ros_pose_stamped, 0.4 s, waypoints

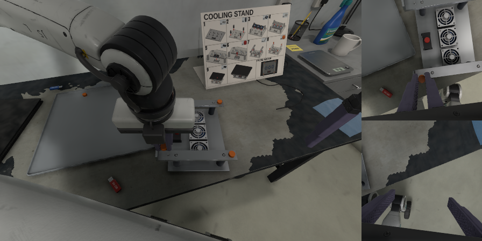R 392 -295 167, 0 0 -100, 0 -100 0, 128. L 316 108 128, 15 5 -99, 25 -97 -1, 16. Base. Head 15 52. Camera 143 18 468, 60 16 -78, 25 -97 0
right_pose: {position: {x: 0.3920, y: -0.2954, z: 0.1674}, orientation: {x: 1.000, y: 0.000, z: 0.000, w: 0.000}}
right_gripper: {position: 0.1280}
left_pose: {position: {x: 0.3163, y: 0.1084, z: 0.1283}, orientation: {x: -0.989, y: -0.127, z: -0.075, w: 0.014}}
left_gripper: {position: 0.0164}
base: {forward: 0.0000, left: 0.0000, turn_left: 0.000}
head: {pan: 0.253, tilt: 0.901}

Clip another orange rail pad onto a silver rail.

right_pose: {position: {x: 0.3920, y: -0.2949, z: 0.1676}, orientation: {x: 1.000, y: 0.000, z: 0.000, w: 0.000}}
left_pose: {position: {x: 0.3161, y: 0.1033, z: 0.1094}, orientation: {x: -0.989, y: -0.127, z: -0.074, w: 0.010}}
left_gripper: {position: 0.0000}
base: {forward: -0.0002, left: 0.0000, turn_left: 0.000}
head: {pan: 0.252, tilt: 0.900}
